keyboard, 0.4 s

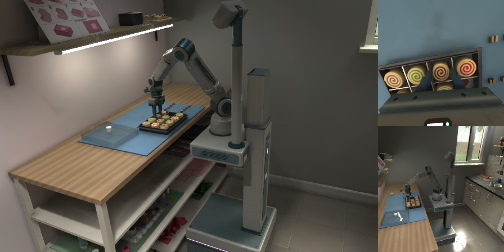R -241 724 1844, -5 100 3, 53 0 85, 45. Base. Camera 781, -2 40 91, 100 6 0

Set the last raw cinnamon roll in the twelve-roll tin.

> r11 z7
